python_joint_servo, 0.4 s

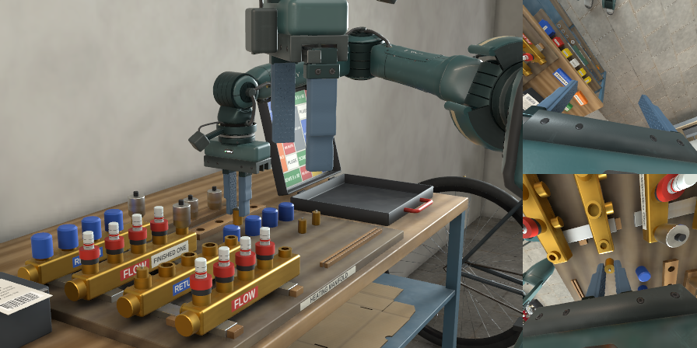R joints 111 65 -118 98 -82 81 -16, 455 -376 125, -1 0 -100, 71 -70 0, 16. L joints 134 33 -119 74 -55 98 -146, 504 230 362, 0 0 -100, 0 100 0, 110. Torso joints 421. Base. Camera 660 817 480, -20 -95 -24, -98 20 0
right.servo_j([1.946, 1.140, -2.064, 1.702, -1.435, 1.410, -0.277])
right.gripper.move(0.016)
left.servo_j([2.338, 0.575, -2.075, 1.294, -0.964, 1.713, -2.541])
left.gripper.move(0.110)
torso.move(0.421)
base.move(0.000, 0.000, 0.000)

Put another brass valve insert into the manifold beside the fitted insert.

right.servo_j([1.871, 0.847, -1.991, 1.476, -1.352, 1.404, -0.221])
right.gripper.move(0.013)
